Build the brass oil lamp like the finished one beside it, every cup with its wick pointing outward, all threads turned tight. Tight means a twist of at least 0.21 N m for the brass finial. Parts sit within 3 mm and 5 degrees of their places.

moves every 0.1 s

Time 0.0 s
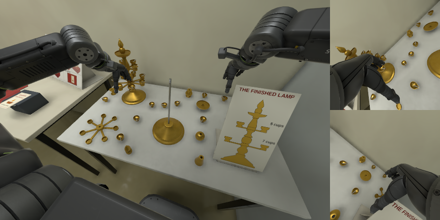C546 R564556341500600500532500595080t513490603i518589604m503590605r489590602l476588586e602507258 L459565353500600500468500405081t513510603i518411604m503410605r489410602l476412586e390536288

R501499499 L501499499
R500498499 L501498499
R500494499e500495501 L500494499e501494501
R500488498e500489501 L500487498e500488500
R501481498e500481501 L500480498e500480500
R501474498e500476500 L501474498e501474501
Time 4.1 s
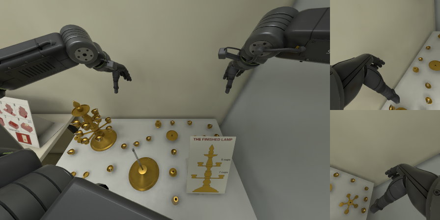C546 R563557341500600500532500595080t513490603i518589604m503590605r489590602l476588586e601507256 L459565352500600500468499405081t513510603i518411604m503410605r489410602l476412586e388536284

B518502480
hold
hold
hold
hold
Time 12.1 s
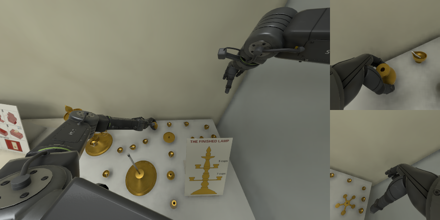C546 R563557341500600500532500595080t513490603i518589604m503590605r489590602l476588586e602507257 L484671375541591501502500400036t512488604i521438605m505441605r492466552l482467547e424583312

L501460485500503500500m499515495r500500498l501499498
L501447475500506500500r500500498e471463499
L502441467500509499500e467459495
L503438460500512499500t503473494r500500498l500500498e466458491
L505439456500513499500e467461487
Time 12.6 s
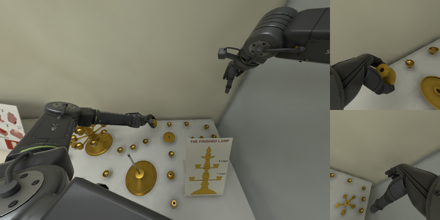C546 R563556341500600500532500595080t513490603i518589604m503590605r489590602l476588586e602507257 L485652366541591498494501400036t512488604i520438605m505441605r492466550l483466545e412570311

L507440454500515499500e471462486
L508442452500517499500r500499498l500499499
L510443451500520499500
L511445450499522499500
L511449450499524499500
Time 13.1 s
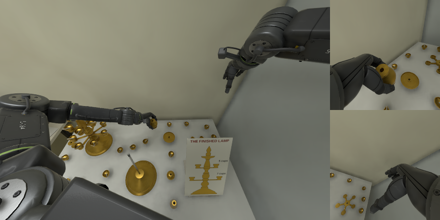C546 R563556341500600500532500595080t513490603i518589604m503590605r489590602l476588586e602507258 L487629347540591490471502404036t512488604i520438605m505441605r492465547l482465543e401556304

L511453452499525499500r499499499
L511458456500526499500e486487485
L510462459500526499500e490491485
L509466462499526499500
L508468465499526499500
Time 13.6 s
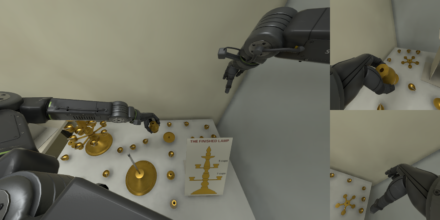C546 R564556341500600500532500595080t513490603i518589604m503590605r489590602l476588586e602507258 L491614330535591476441502419036t513488604i520438605m505442605r491464547l482465543e394550297

L507471468499526499500
L506473470500527499500
L504475471500527499500
L503476472500526500500
L501478474500526500500
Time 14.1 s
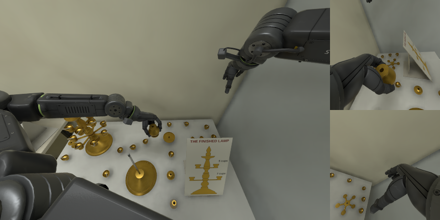C546 R564557341500600500532500595080t513490603i518589604m503590605r489590602l476588586e602507258 L492604318525590465416502445036t513488604i520438605m505442605r491464547l482465543e393548296

L499479475500526500500
L497480476500526500500
L496481477500526500500
L494481479500526500500
L492482481500526501500
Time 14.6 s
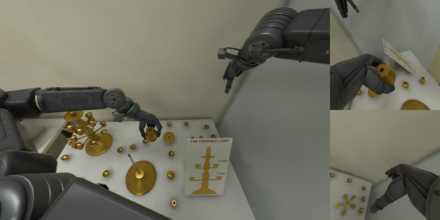C546 R564557341500600500532500595080t513490603i518589604m503590605r489590602l476588586e602507258 L490597309511591459403502478036t513488604i520438605m505442605r491464547l482465543e394547297

L489484483500526501500
L487485484500526501500
L485486485500526500500e505492505
L484487487500526500500e506492506
L483488489500526500500
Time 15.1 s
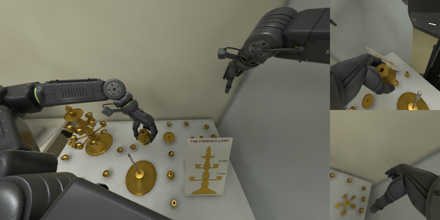C546 R564556341500600500532500595080t513490603i518589604m503590605r489590602l476588586e602507258 L484591303495591459401501513036t513488604i520438605m505442605r491464547l482465543e395545298

L482489491500526501500
L481492492501526501500
L480494494501525501500
L485496495500518500500
hold
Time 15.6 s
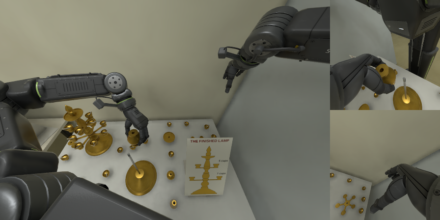C546 R564556341500600500532500595080t513490603i518589604m503590605r489590602l476588586e602507258 L476588300482591464411500545036t513488604i520438605m505442605r491464547l482465543e397544300

hold
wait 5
L501499498
hold
hold
hold
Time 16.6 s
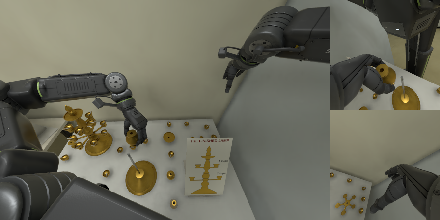C546 R564556341500600500532500595080t513490603i518589604m503590605r489590602l476588586e602507258 L475588300481591464412501548036t513488604i520438605m505442605r491464547l482465543e397544300

L497500491503500501500e496497495
L493502482505500501500
L490505476507500500500
L489506474507500500500
L491507478
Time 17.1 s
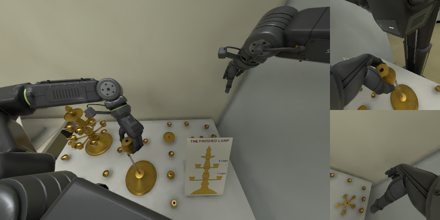C546 R564556341500600500532500595080t513490603i518589604m503590605r489590602l476588586e602507258 L472591293480594470412497548036t513488604i520438605m505442605r491464547l482465543e393545295

L494507484503500500500
L497507491
L499506495
L500505498
L501504498
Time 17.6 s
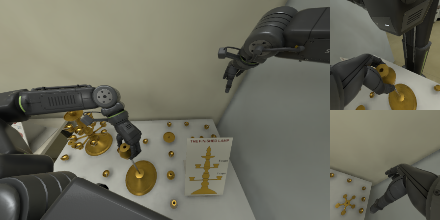C546 R564556341500600500532500595080t513490603i518589604m503590605r489590602l476588586e602507258 L471594290481594472412496548035t513488604i520438605m505442605r491464547l482465543e390547292

L501503498
L501503498
hold
hold
hold
hold
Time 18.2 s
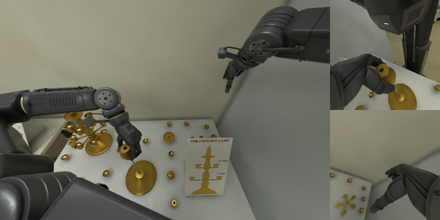C546 R564556341500600500532500595080t513490603i518589604m503590605r489590602l476588586e602507258 L471595290481594472412496548035t513488604i520439605m505442605r491464547l482465543e391547292

L501510499
L501523499
L501539499
L501550499
L501558499e509509515
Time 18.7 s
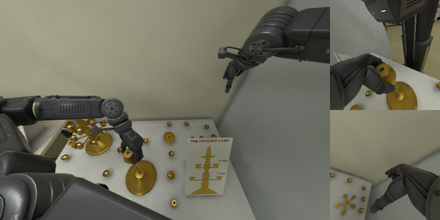C546 R564556341500600500532500595080t513490603i518589604m503590605r489590602l476588586e602507258 L471609291481594471412496548036t513489604i520439605m505442605r491464547l482465543e392549294

L501563498e514512517
L501564498e515515518
L501565498e515520518
L501564499
L501564499
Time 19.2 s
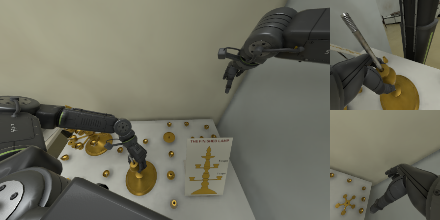C546 R564556341500600500532500595080t513490603i518589604m503590605r489590602l476588586e602507258 L471635290481594471412497548036t513489604i520439605m505442605r491464547l482465543e398556301

L501562499e520529516
L501558499
L501548499
L501536499
L501521499
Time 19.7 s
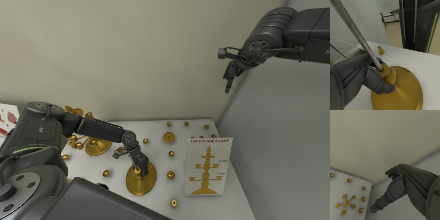C546 R564556341500600500532500595080t513490603i518589604m503590605r489590602l476588586e602507258 L471657290481594471412497548035t513489604i520439605m505442605r491464547l482465543e405567306

L501510499
L501502499
Lt500472493m500512496r500499500
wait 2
L500502499t500485498i499507499m500506498
Lt500500501i499500500m499500500r500501500
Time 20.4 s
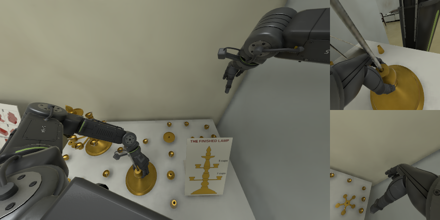C546 R564556341500600500532500595080t513490603i518589604m503590605r489590602l476588586e602508258 L471658291481594472412497548036t513489604i520440605m505442605r491464547l482465543e405568306

L500501499t500501500i500499500m500499500
Lt500501500i500498500m500498501
L500500499t500501500i500498500m500497501
Lt500502500i500497500m500497500
Lt500507500i500491500m500486500r500500502l500500502
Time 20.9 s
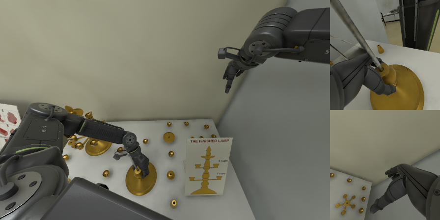C546 R564556341500600500532500595080t513490603i518589604m503590605r489590602l476588586e602507258 L471658291481594472412496548042t514492605i520437605m505439605r492465547l482465543e405568306

Lt499510500i500486501m500482500r500501503l500501503
Lt499508500i500487500r500501506l500502505
Lt499503500
Ll500500502
Lr500500502l500500501
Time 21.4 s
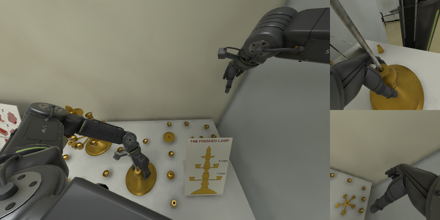C546 R564556341500600500532500595080t513490603i518589604m503590605r489590602l476588586e602507258 L471658291481594472412496548067t512501605i520422605m505422605r492466554l482467548e405568306

Lt500499500r500500502l500500501
hold
L501499500l501500501
L501498500
L503495503
L505490506l500500501
L507483511500499500500
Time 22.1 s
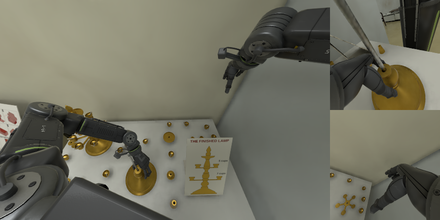C546 R564556341500600500532500595080t513490603i518589604m503590605r489590602l476588586e602507258 L472656292481594472412496548066t512500605i520422605m505422605r492466555l482467550e406568307

L510477516500497500500
L511475519500492500500
L509476519500485501500
L507478519500480501500
L505481519500477501500
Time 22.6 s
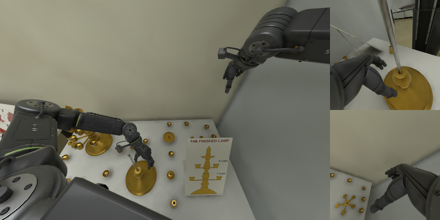C546 R563556341500600500532500595080t513490603i518589604m503590605r489590602l476588586e602507258 L475647300485594469406495533066t512500605i520422605m505422605r492466555l482467550e403564306

L503482519500476500500e488487491
L502484520500476500500e488489490
L500485520500476500500
L499486520500476500500
L497487520500476500500
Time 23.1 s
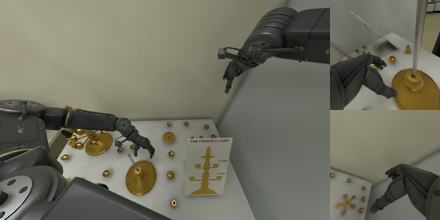C546 R564556341500600500532500595080t513490603i518589604m503590605r489590602l476588586e602507258 L476641308495594465400495500066t512500605i520422605m505422605r492466555l482467550e398560301

L496488521500476500500
L495490521500476500500
L494491522501476500500
L493493522501476499500
L491493522501476499500
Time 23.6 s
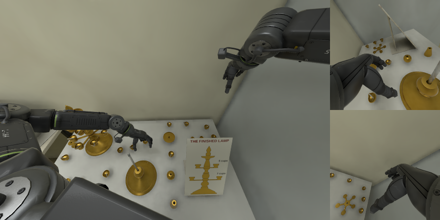C546 R564556341500600500532500595080t513490603i518589604m503590605r489590602l476588586e602507258 L474638317507594466406495467066t512500605i520422605m505422605r492466555l482467550e393558296

L490494522501476499500
L489495523501476499500
L487497524501475499500
L486498525501476498500
L484500525502476498500
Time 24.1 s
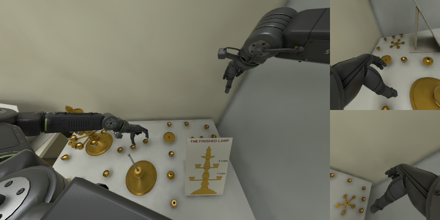C546 R564556341500600500532500595080t513490603i518589604m503590605r489590602l476588586e602507258 L470636327520594471422497437066t512500605i520422605m505422605r492466555l482467550e390557291

L483503525503476498500
L485504521503480499500
hold
L496501505501494500500
L499500501
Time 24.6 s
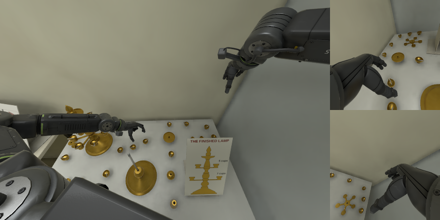C546 R564556341500600500532500595080t513490603i518589604m503590605r489590602l476588586e602507258 L465638334527594479437500422066t512500605i520422605m505422605r492466555l482467550e388557288

hold
hold
B500500501
B497497509
B491491524
B484485542
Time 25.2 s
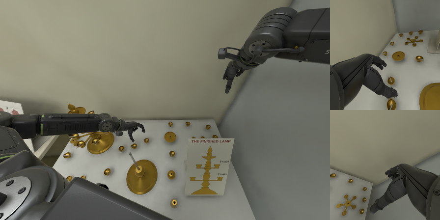C546 R564557341500600499532501595080t513490603i518589604m503590605r489590602l476588586e602507256 L465638334526594478437500422066t512500605i520422605m505422605r492466555l482467550e388557287

B479480555
B476476564
B475475567
B476476565
B479479557
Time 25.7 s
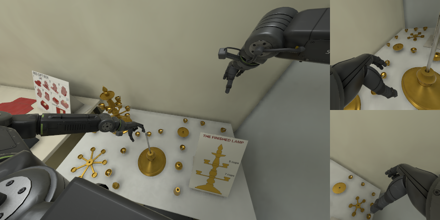C546 R564556341500600500532500595080t513490603i518589604m503590605r489590602l476588586e602508259 L465637335527594479437500422066t512500605i520422605m505422605r492466555l482467550e389557289

B484483545
B490489529
hold
hold
hold
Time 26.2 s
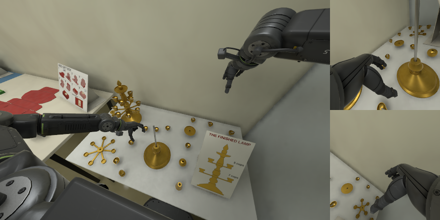C546 R564557342500600500532500595080t513490603i518589604m503590605r489590602l476588586e602508259 L465638335526594479437500422066t512500605i520422605m505422605r492466555l482467550e388557289

hold
hold
hold
hold
hold
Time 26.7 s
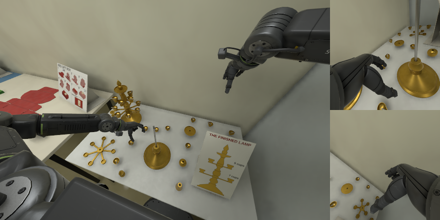C546 R564556341500600500532500595080t513490603i518589604m503590605r489590602l476588586e602507258 L465638335526594479437500422066t512500605i520422605m505422605r492466555l482467550e388557288

hold
hold
hold
hold
Li499499500m500501500
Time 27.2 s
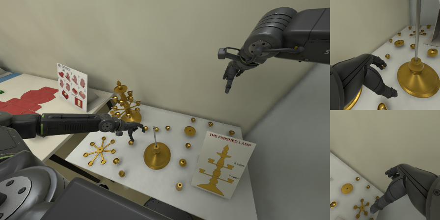C546 R564556341500600500532500595080t513490603i518589604m503590605r489590602l476588586e602507258 L465638334526594479437500422066t512500605i520422605m505422605r492466555l482467550e388557288

Lt500503500i498496500m499514496
Lt500507500i495493500m499533483
Lt500509499i494491499m500537470
Lt500507498m501525467
Li497497499m501511474
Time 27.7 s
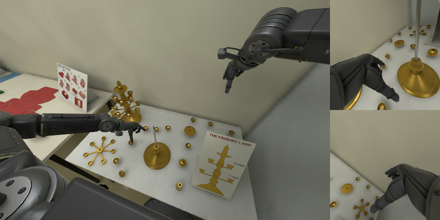C546 R564556341500600500532500595080t513490603i518589604m503590605r489590602l476588586e602507258 L465638334526594479437500422060t512509604i514412604m505460577r492466555l482467550e388557288

hold
Lt500501500m500501494
hold
Lt500498501i500501500
L496506493500496502500t500491501i500506501
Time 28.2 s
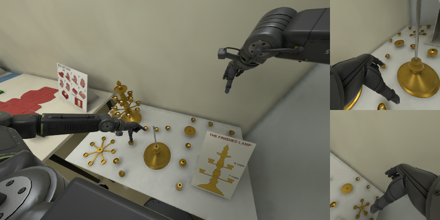C546 R564556341500600500532500595080t513490603i518589604m503590605r489590602l476588586e602507258 L465638334526594479437500422060t512510603i513411604m505463563r492466555l482467550e388557288

L489516484500491505500t500489501i500511501
L476526477500486508500t500494500
L463532475500482509500t500496500i500507501
L451534478499482508500t500496501i500505501
L443533482499484507500t501486501i501514501m500500498r500500499l500500498
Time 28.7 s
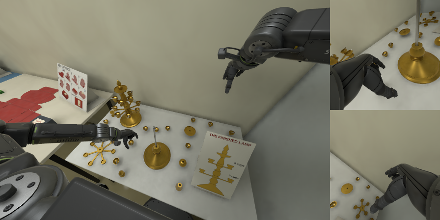C546 R564556341500600500532500595080t513490603i518589604m503590605r489590602l476588586e602507258 L454648328521596482453494412043t512499605i513424606m505463563r492466555l482467550e385557283

L437531487499488505500t500496500i500503500m500500499r500501500l500501500
L435528490499492503500t500488500i500510500m500500498r500500499l500500499
L433525494500496500500t499505499i499493499m500500501r500500501l500500501
L432522498500500498500t500505499
L431518503501503496500
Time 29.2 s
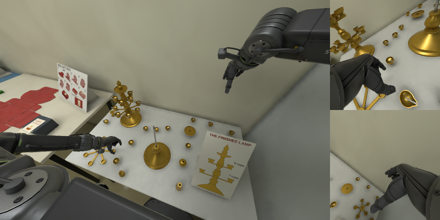C546 R564556341500600500532500595080t513490603i518589604m503590605r489590602l476588586e602508258 L428659325521596484463493408035t512494605i512428606m505463562r492466555l482467550e383556276

L430515506501505494500
L429512510501507493500
L429509513501509493500
L433505515501509493500
L440501516501509493500
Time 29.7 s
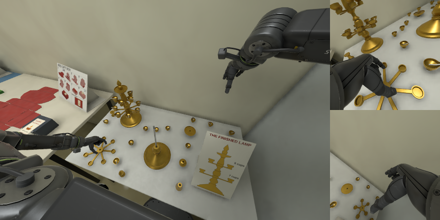C546 R564556341500600500532500595080t513490603i518589604m503590605r489590602l476588586e602508258 L400665329529594482453498412040t513496604i512425605m505463562r492466556l482467550e385560281

L455499514500507495500
L474498509
hold
hold
L500499499501500500500
